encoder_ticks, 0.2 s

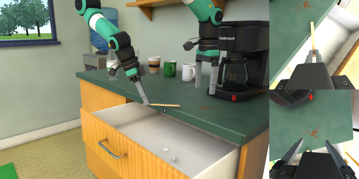R joints -15 42 12 0 -54 15, 385 -97 82, 0 0 -100, 0 -100 0, 80. L joints -60 -4 66 -19 -44 47, 189 -20 25, 36 -17 -92, -42 -91 1, 11. Torso joints 597. Base. Camera -48 -734 286, 25 93 -28, 97 -26 -1
1878,2526,2186,2049,1432,2217,80,1366,2004,2795,1834,1552,2579,11,597,0,0,2048

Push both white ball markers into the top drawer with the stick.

1878,2527,2185,2048,1433,2218,80,1513,1948,2853,1898,1587,2396,0,597,0,0,2048
